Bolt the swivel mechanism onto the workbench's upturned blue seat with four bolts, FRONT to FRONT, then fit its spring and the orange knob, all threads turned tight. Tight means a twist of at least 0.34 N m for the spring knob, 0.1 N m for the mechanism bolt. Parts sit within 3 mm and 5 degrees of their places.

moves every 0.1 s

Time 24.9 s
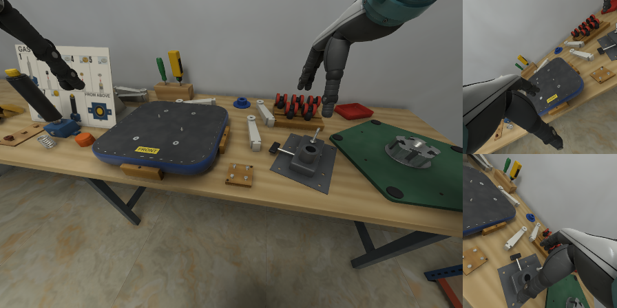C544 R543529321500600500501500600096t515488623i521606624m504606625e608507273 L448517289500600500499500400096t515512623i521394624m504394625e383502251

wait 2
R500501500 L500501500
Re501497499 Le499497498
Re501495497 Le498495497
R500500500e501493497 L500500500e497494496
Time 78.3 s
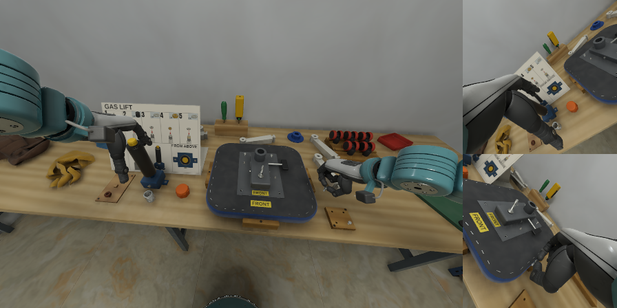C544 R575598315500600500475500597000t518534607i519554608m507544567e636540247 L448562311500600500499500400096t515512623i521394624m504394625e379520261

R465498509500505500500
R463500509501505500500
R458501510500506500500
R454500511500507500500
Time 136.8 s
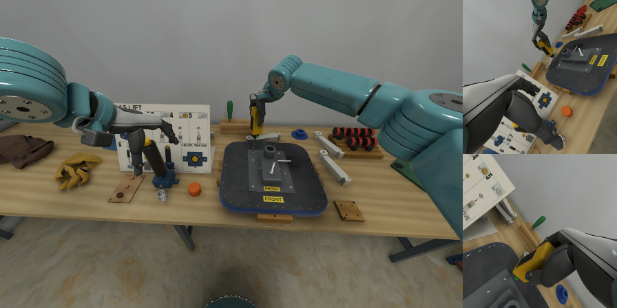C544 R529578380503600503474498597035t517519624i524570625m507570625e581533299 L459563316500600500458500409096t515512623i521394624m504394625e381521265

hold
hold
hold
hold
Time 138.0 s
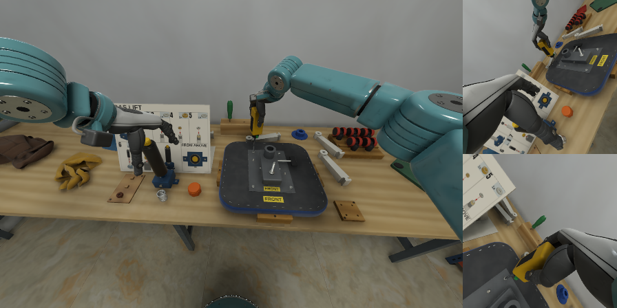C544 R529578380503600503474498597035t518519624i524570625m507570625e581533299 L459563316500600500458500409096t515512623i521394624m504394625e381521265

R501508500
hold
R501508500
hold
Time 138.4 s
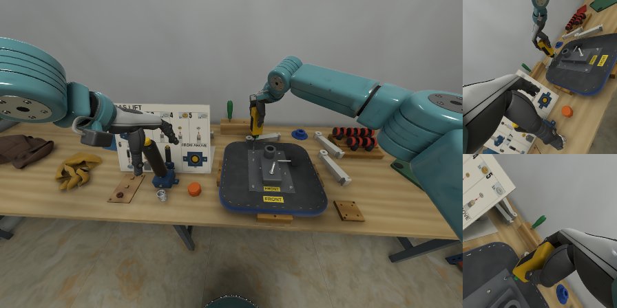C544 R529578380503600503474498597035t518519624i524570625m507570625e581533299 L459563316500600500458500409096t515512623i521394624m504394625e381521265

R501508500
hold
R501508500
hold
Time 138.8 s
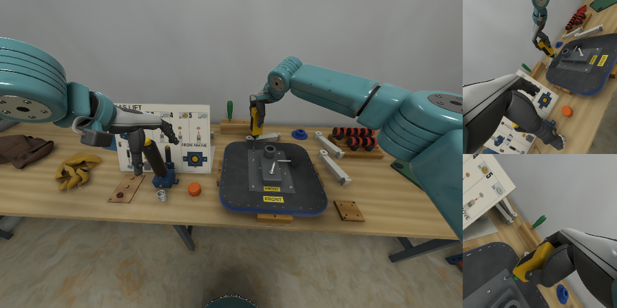C544 R529578380503600503474498597035t518519624i524570625m507570625e581534299 L459563316500600500458500409096t515512623i521394624m504394625e381521265

R501509500
hold
hold
hold
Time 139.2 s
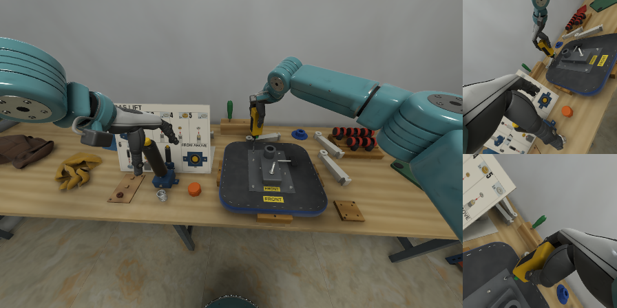C544 R529579380503600503474498597035t518519625i524570625m507569625e581534299 L459563316500600500458500409096t515512623i521394624m504394625e381521265

hold
R501508500
hold
Rt508543482m497480492
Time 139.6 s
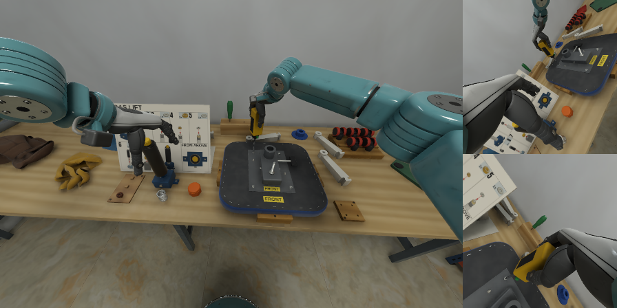C544 R529579380503600503474497596035t514520624i524569625m508571625e581534299 L459563316500600500458500409096t515512623i521394624m504394625e381521265

hold
hold
Rt514543482m499477491
hold
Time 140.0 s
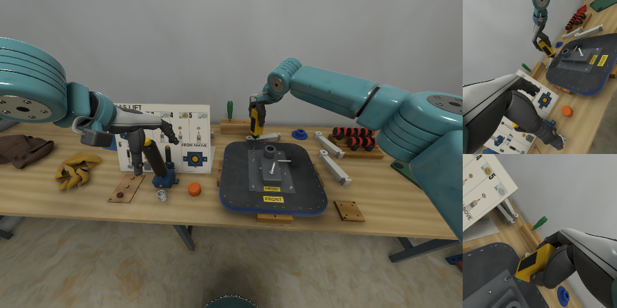C544 R528579380502600504472497596035t507521623i524568625m507573625e581534299 L459563316500600500458500409096t515512623i521394624m504394625e381521265

Rt520543483i497481494
R503504500499499499500
R503498500499493499500t521543482
R503495500499488500500
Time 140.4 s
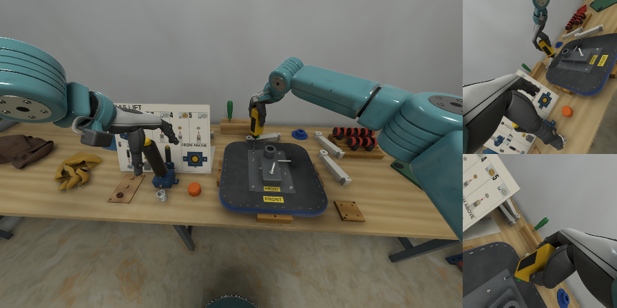C544 R528579380503600504469497595035t509520624i524568625m507572625e581534299 L459563316500600500458500409096t515512623i521394624m504394625e381521265

R502494500499486500500
R500493500500486500500t517544482i497479493
R499492499500486500500 L500500499
R500484499500490500500
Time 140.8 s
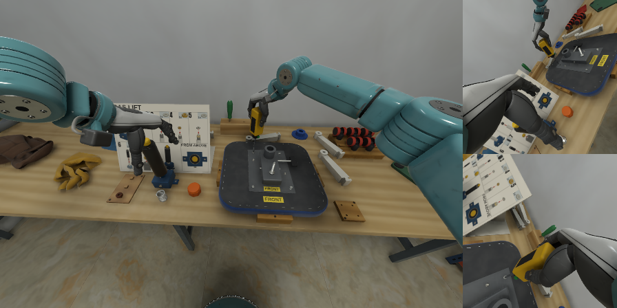C544 R529578379503600503446499584035t519520624i524570625m506570625e582536298 L459563316500600500458500409096t515512623i521394624m504394625e380521264

R500470498500497500500
R502454493501504501500t499543483m499480492
R507444484501508501500e515470493
R515463475499509499500e526475488
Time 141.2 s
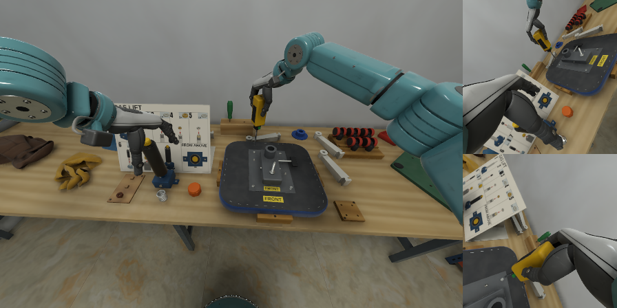C544 R531563377502600504447497585034t524520625i523571626m506568625e585529298 L459563316500600500458500409096t515512623i521394624m504394625e381521265

R521472469499509500500e535479484
R524480462499508500500
R525486458499508500500
R523493462499507500500
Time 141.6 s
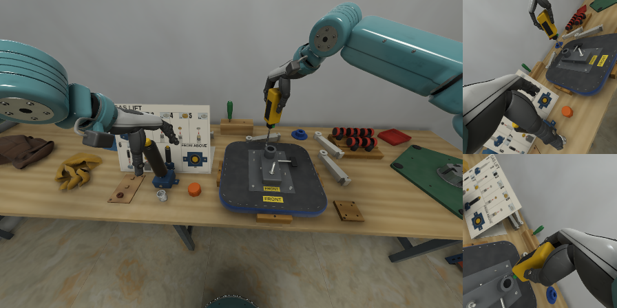C544 R538555364502600504456498590035t521520625i523571626m506569626e600523290 L459564316500600500458500409096t515512623i521394624m504394625e381521265

R520498469499506500500
R519502469499506500500
R521504464499506500500
R524509460499507500500
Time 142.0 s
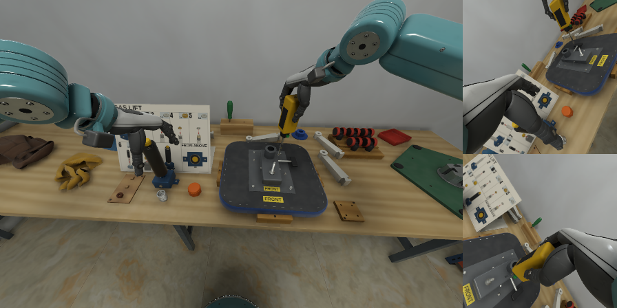C544 R548555348502600503466498594035t521520625i523571626m506569626e613524281 L459564316500600500458500409096t515512623i521394624m504394625e381521265

R525515460499508499500e531505471
R522525465499508499500e526508473
R517534472499507500500e521514478
R511535481499506500500e513514486 Le501496499
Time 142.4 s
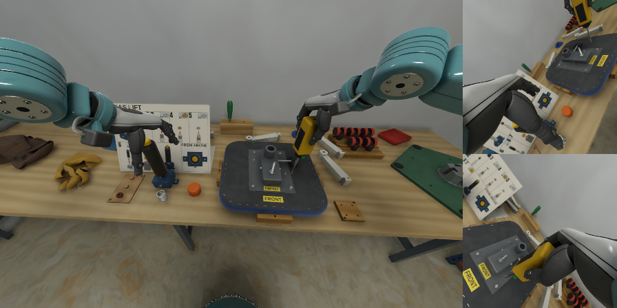C544 R557562334503600503476498597035t520520625i523571626m506569626e624527270 L459563316500600500458500409096t515512623i521394624m504394625e381521265

R505529490499505500500
R501517497500503500500t501542483m500480491
R500508499
R500502500
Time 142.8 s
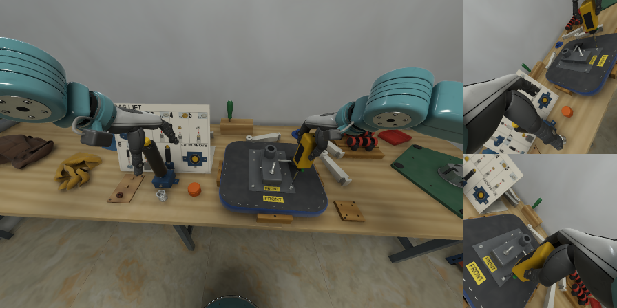C544 R559573330503600502481498598035t521520625i523571626m507569626e625531268 L459563316500600500458500409096t515512623i521394624m504394625e381520264

hold
hold
R500499500
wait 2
R501500500t502543483
R502502500500501499500
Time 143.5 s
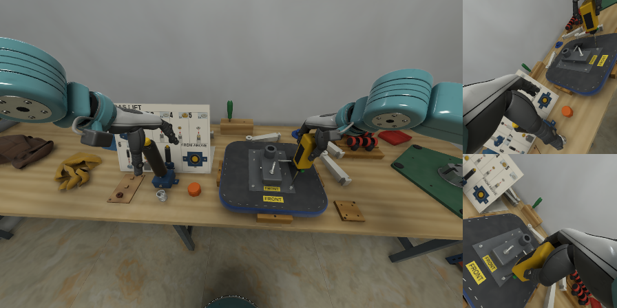C544 R559573330503600502482498598035t521520625i523571626m507569626e625531268 L459563316500600500458500409096t515512623i521394624m504394625e381520265

R502504500
R501505500
R500506500
R500508500
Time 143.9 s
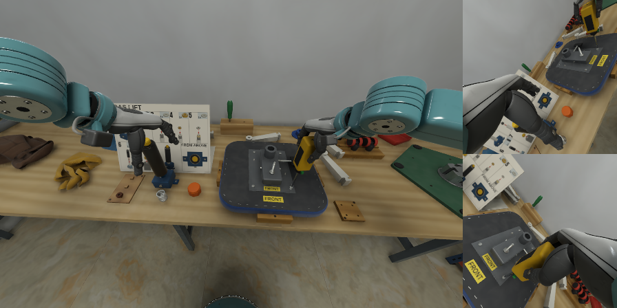C544 R559576330504600502482498598035t522520625i523571626m507569626e626532268 L459563316500600500458500409096t515512623i521394624m504394625e381520265

R500510500
R500509500
R500508499
hold
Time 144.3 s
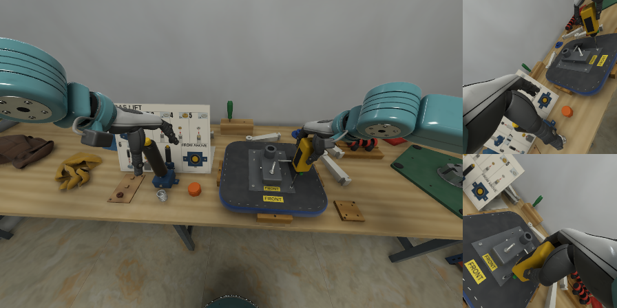C544 R559577331504600503482498598035t522520625i523571626m507569625e626533268 L459564316500600500458500409096t515512623i521394624m504394625e381520265

R501508500
hold
R501509499
hold
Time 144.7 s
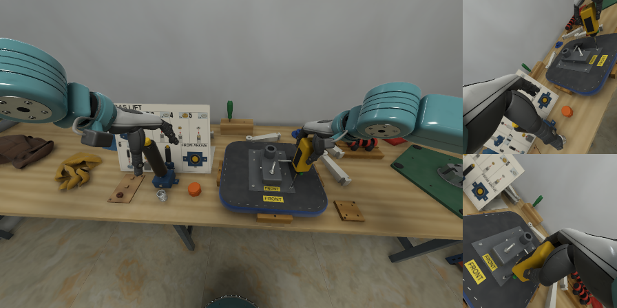C544 R559577331504600503482498598035t522520625i523571626m507569625e626533268 L459564316500600500458500409096t515512623i521394624m504394625e381520265

hold
hold
Rt502543483m498480491
hold
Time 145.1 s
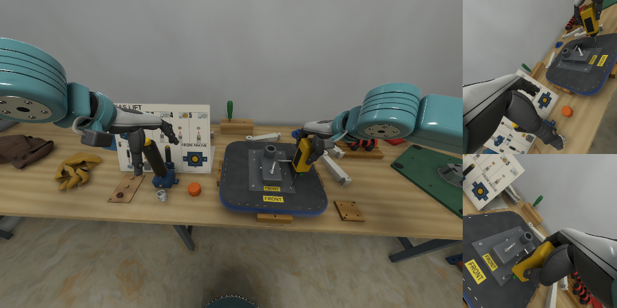C544 R559577331504600503482498598035t522520625i523571626m507569625e626533268 L459563316500600500458500409096t515512623i521394624m504394625e381520265

R501507499
hold
hold
hold
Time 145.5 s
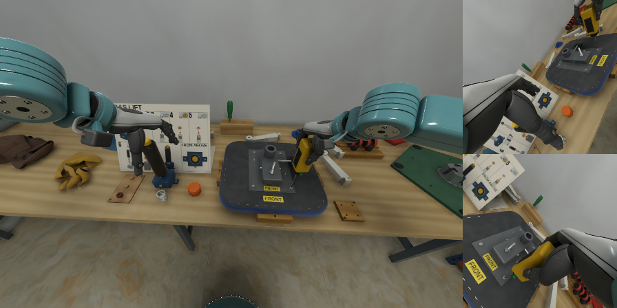C544 R559578331504600503482498598035t523520625i523571626m506568625e626533268 L459563316500600500458500409096t515512623i521394624m504394625e381520265

hold
hold
hold
R501507500
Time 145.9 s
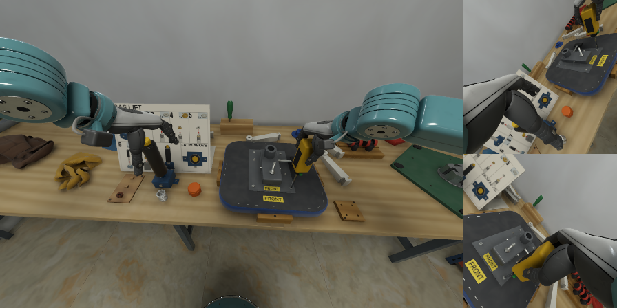C544 R559578331504600503482498598035t523520625i523571626m506568625e626533268 L459563316500600500458500409096t515512623i521394624m504394625e381520265

hold
hold
R501507499
Rt499542483m500482492
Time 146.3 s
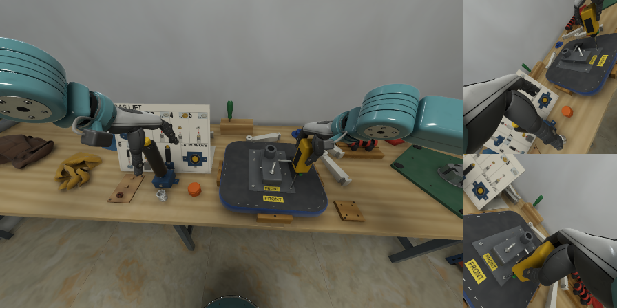C544 R559578331504600503482498598035t523520625i523571626m506568625e626533268 L459563316500600500458500409096t515512623i521394624m504394625e381520265

hold
hold
R501507499
hold
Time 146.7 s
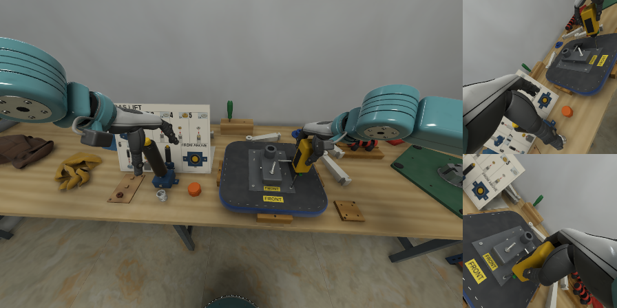C544 R559578331504600503482498598035t523520625i523571626m506569625e626533268 L459563316500600500458500409096t515512623i521394624m504394625e381520265

hold
R501507500
hold
R501507499
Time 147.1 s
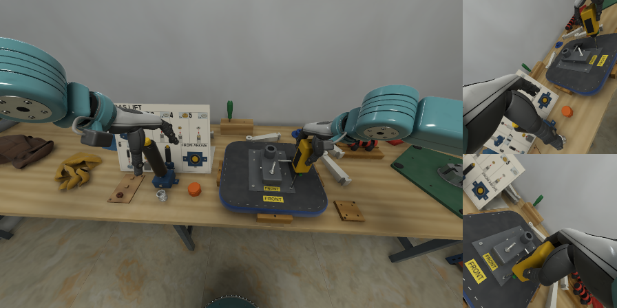C544 R559578331504600503482498598035t523520625i523571626m506569625e626533268 L459563316500600500458500409096t515512623i521394624m504394625e381520265

R501507499
hold
R501507500
hold
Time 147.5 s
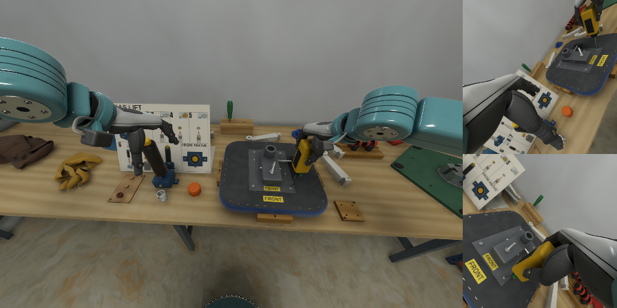C544 R559579331504600503482498598035t523520625i523571626m506569625e626533268 L459563316500600500458500409096t515512623i521394624m504394625e381520265

R501508499
hold
hold
hold
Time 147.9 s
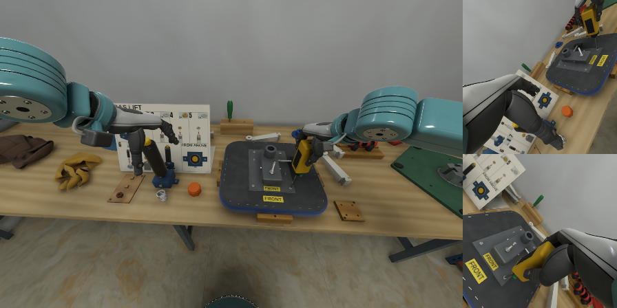C544 R559579331504600503482498598035t522520625i523571626m506569625e626533268 L459563316500600500458500409096t515512623i521394624m504394625e381520265

hold
R501507500
Ri498478493m499479491
hold
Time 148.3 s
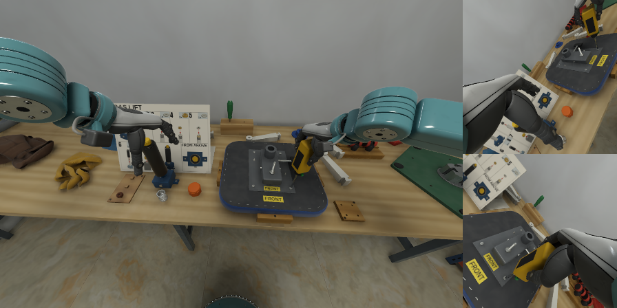C544 R559579331504600503481498598035t513520624i524570625m507572625e626533268 L459563316500600500458500409096t515512623i521394624m504394625e381520265

Rt509543483
hold
Rt518543482i497482494m497475489
Rt522544482
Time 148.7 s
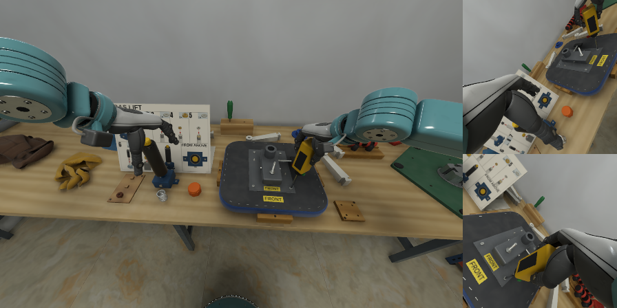C544 R559579331503600503480497598035t507521624i525567625m508573625e626534268 L459563316500600500458500409096t515512623i521394624m504394625e381520265

R503505500499500499500 L501502500500502500500
R503499500499494499500t524544481 L502506497500509500500
R503495500499490500500 L504511493500516500500
R502493500499487500500 L504512491500519500500
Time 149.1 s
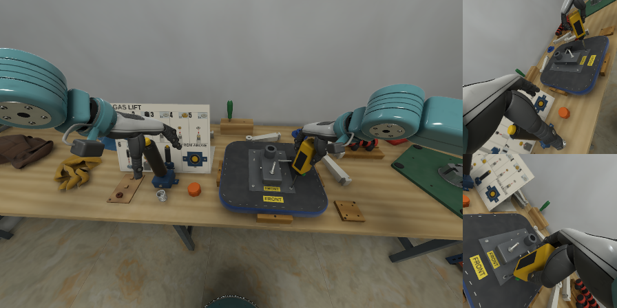C544 R559579330504600503467498594036t513520624i525569625m507572625e627534266 L459566313500600500444500417096t515512623i521394624m504394625e379522263

R501493500500486500500i496480494 L504512491500520500500
R500492500501486500500 L503512491500519500500
R500487501501490500500t515544481m498477490 L503513491500519500500
R503476503500499500500e500489499 L503513491500519500500
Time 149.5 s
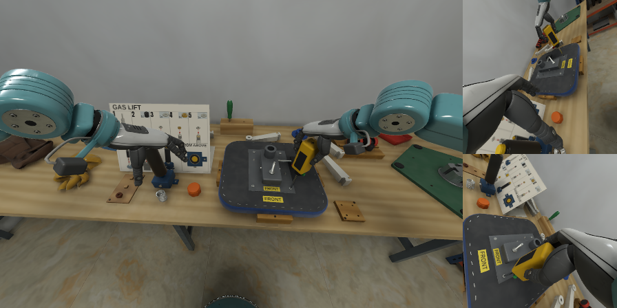C544 R560578330503600503449499586035t521521625i523571626m506571625e628534263 L461572310500600500423500436096t515512623i521394624m504394625e378526262

R509466509500508500500t500543483m499480492e498484501 L503512491500519500500
R520466517501515500500 L503512489500519500500
R527465523501519500500 L504512489500520500500
R526481521499517500500 L504513491500520500500
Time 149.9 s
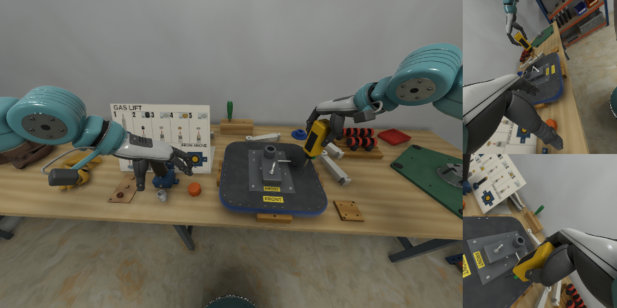C544 R568565339503600503467498594035t518521625i522571626m505571626e627530265 L463577307500600500408500460096t515512623i521394624m504394625e377529263

R523495521499514500500 L504514493500519500500
R525504521500513500500 L504513492500519500500
R527501522500514500500 L504512491500519500500
R527496523500514499500 L504512492500519500500
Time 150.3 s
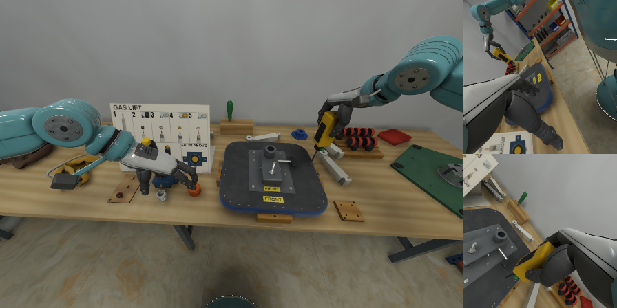C544 R579565347503600502486499599035t518521625i522571626m505571626e626530266 L464583303500600500401500487096t515512623i521394624m504394625e379532265

R522495520500512499500 L503513492500519500500e506502509
R512496511500507500500 L503513492500519500500
R504498503 L503511492500517500500
L502507495500510500500
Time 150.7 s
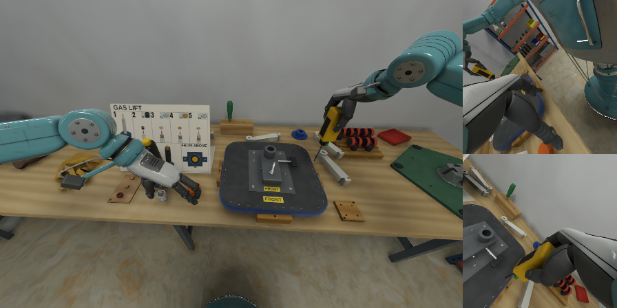C544 R583564352503600501495499600035t518521625i522571626m505571626e625529268 L466588300500600500401500512096t515512623i521394624m504394625e381534269

R499499500501500499500
hold
hold
Rt501542482i499477492
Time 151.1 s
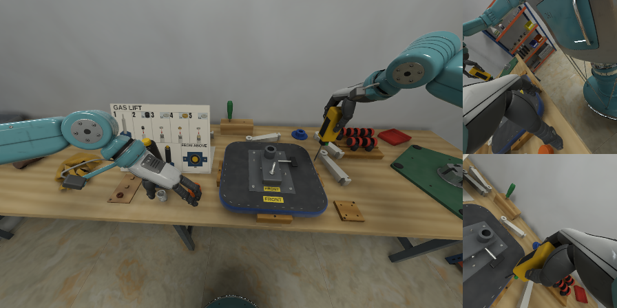C544 R583564352504600502495498600035t518521624i522571626m505571626e625529268 L466588300500600500401500513096t515512623i521394624m504394625e381535270

B503499505
B510497517
B519494532
B527492546
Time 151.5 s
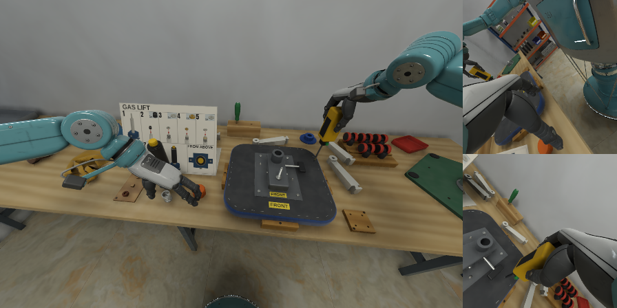C544 R583564352504600502495498600035t517521624i523571625m505571626e626529265 L466588300500600500401500513096t515512623i521394624m504394625e382535271

B534491557
B539490564
B542490569
B542490571
